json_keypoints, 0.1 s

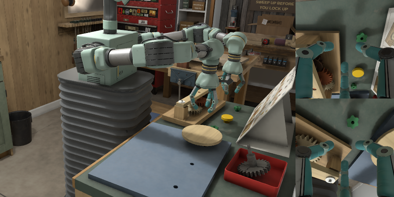R 509 -52 104, -1 0 -100, -13 -99 0, 51, tips 0 -34 146, 29 16 146, -29 17 146. L 566 235 101, -1 0 -100, 95 32 -1, 52, tips 0 34 146, 30 -17 147, -29 -17 146. Base. Camera 732 -1208 565, -36 86 -35, 92 40 4
{"right": {"points": [510.1, -52.0, 223.8, 513.8, -17.2, 103.7, 504.7, -87.7, 104.0], "thumb": [0.0, -33.6, 146.3], "index": [28.8, 16.5, 146.2], "middle": [-29.4, 16.9, 146.4]}, "left": {"points": [566.9, 235.5, 220.7, 599.9, 247.0, 100.4, 531.9, 223.7, 101.0], "thumb": [0.0, 34.0, 146.2], "index": [29.6, -16.9, 146.8], "middle": [-29.1, -17.0, 146.3]}, "base": [0.0, 0.0, 0.000]}

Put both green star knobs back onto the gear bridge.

{"right": {"points": [549.0, -55.0, 181.5, 538.1, -21.6, 61.4, 560.1, -89.0, 61.6], "thumb": [0.0, -33.1, 146.3], "index": [28.2, 16.8, 146.1], "middle": [-29.6, 16.9, 146.3]}, "left": {"points": [605.4, 229.1, 178.0, 630.7, 254.6, 58.0, 578.6, 205.3, 58.0], "thumb": [0.0, 34.0, 146.1], "index": [29.6, -17.0, 146.7], "middle": [-29.2, -17.0, 146.2]}, "base": [-0.2, 0.1, 0.000]}
